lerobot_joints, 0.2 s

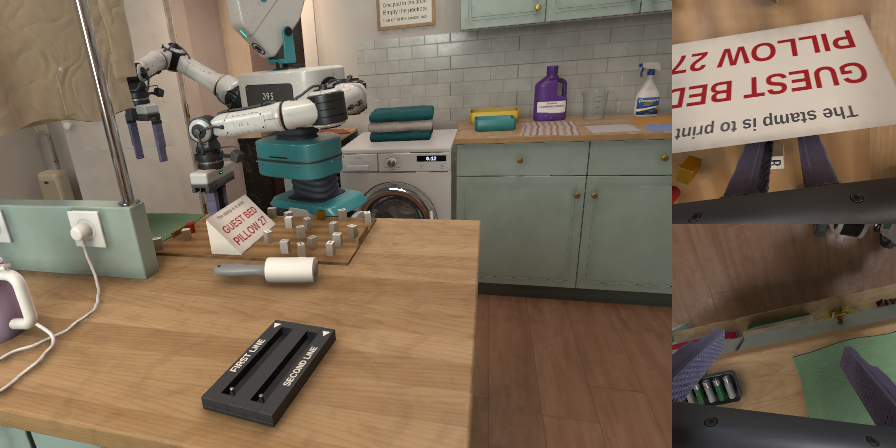R joints -18 122 24 116 -61 80 -145, 374 -343 174, 0 0 -100, 0 100 0, 128. L joints 91 30 -96 91 91 -85 -7, 488 126 35, 0 0 -100, 93 37 0, 24. Torso joints 393. Base. Camera 1181 1081 433, -72 -60 -34, -61 79 -8
{"right_j1.pos": -18.1, "right_j2.pos": 122.2, "right_j3.pos": 24.3, "right_j4.pos": 115.7, "right_j5.pos": -61.0, "right_j6.pos": 79.9, "right_j7.pos": -145.0, "right_grip.pos": 100, "left_j1.pos": 91.3, "left_j2.pos": 29.9, "left_j3.pos": -96.0, "left_j4.pos": 91.4, "left_j5.pos": 91.2, "left_j6.pos": -84.7, "left_j7.pos": -6.9, "left_grip.pos": 19, "t1.pos": 393.1, "forward.pos": 0.0, "left.pos": 0.0, "turn_left.pos": 0.0}

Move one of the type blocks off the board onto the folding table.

{"right_j1.pos": -18.0, "right_j2.pos": 122.1, "right_j3.pos": 24.3, "right_j4.pos": 115.7, "right_j5.pos": -61.0, "right_j6.pos": 79.9, "right_j7.pos": -145.0, "right_grip.pos": 100, "left_j1.pos": 92.0, "left_j2.pos": 29.5, "left_j3.pos": -95.4, "left_j4.pos": 91.0, "left_j5.pos": 91.9, "left_j6.pos": -85.7, "left_j7.pos": -6.8, "left_grip.pos": 0, "t1.pos": 393.2, "forward.pos": -0.1, "left.pos": -0.1, "turn_left.pos": 0.0}
